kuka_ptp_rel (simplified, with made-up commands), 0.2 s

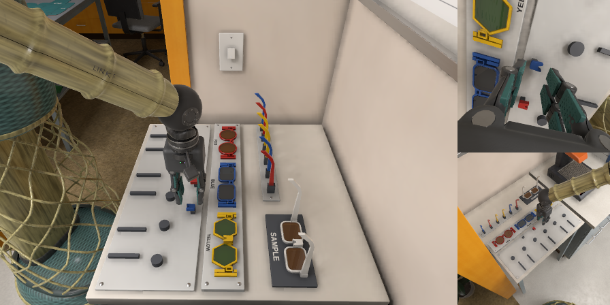R joints 121 24 38 104 -65 -49 -51, 732 -112 55, 0 0 -100, -95 -33 0, 36. Torso joints 736. Base. Camera 990 -554 592, -26 72 -64, 94 34 0

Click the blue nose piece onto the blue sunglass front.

PTP_REL {A1 -0.53, A2 -0.30, A3 -0.34, A4 -0.10, A5 -0.40, A6 0.67, A7 0.04}
GRIP(33.3)
